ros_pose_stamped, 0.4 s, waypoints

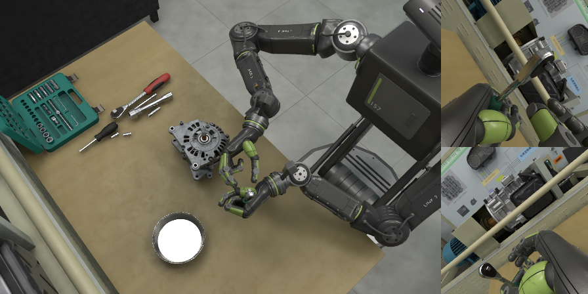R 542 -113 1002, 46 86 -22, 88 -47 1, 34, tips 15 22 124, 23 72 125, 6 71 126, -10 40 66, -21 39 60. L 603 -140 937, 63 -77 4, -77 -62 12, 0, tips 26 -67 106, 21 -44 62, 5 -40 64, -10 -36 59, -18 -33 50. Camera 855 181 1968, -30 -37 -88, -76 65 -1
right_pose: {position: {x: 0.5416, y: -0.1126, z: 1.0020}, orientation: {x: -0.667, y: -0.404, z: -0.539, w: 0.317}}
right_gripper: {position: 0.0342}
right_thumb: {thumb_x: 0.0151, thumb_y: 0.0223, thumb_z: 0.1241}
right_index: {index_x: 0.0234, index_y: 0.0716, index_z: 0.1251}
right_middle: {middle_x: 0.0062, middle_y: 0.0714, middle_z: 0.1255}
right_ring: {ring_x: -0.0099, ring_y: 0.0405, ring_z: 0.0663}
right_little: {little_x: -0.0213, little_y: 0.0392, little_z: 0.0600}
left_pose: {position: {x: 0.6033, y: -0.1399, z: 0.9366}, orientation: {x: 0.643, y: -0.258, z: 0.631, w: 0.349}}
left_gripper: {position: 0.0000}
left_thumb: {thumb_x: 0.0262, thumb_y: -0.0667, thumb_z: 0.1063}
left_index: {index_x: 0.0210, index_y: -0.0445, index_z: 0.0624}
left_middle: {middle_x: 0.0052, middle_y: -0.0400, middle_z: 0.0635}
left_ring: {ring_x: -0.0103, ring_y: -0.0359, ring_z: 0.0589}
left_little: {little_x: -0.0179, little_y: -0.0335, little_z: 0.0504}

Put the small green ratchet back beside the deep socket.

right_pose: {position: {x: 0.5425, y: -0.1116, z: 1.0008}, orientation: {x: -0.667, y: -0.402, z: -0.543, w: 0.315}}
right_gripper: {position: 0.0339}
right_thumb: {thumb_x: 0.0152, thumb_y: 0.0228, thumb_z: 0.1241}
right_index: {index_x: 0.0234, index_y: 0.0709, index_z: 0.1255}
right_middle: {middle_x: 0.0061, middle_y: 0.0710, middle_z: 0.1252}
right_little: {little_x: -0.0211, little_y: 0.0393, little_z: 0.0600}
left_pose: {position: {x: 0.6029, y: -0.1403, z: 0.9365}, orientation: {x: 0.643, y: -0.255, z: 0.630, w: 0.353}}
left_thumb: {thumb_x: 0.0270, thumb_y: -0.0838, thumb_z: 0.0911}
left_index: {index_x: 0.0201, index_y: -0.0398, index_z: 0.0613}
left_middle: {middle_x: 0.0053, middle_y: -0.0402, middle_z: 0.0630}
left_ring: {ring_x: -0.0115, ring_y: -0.0381, ring_z: 0.0572}
left_little: {little_x: -0.0160, little_y: -0.0364, little_z: 0.0492}
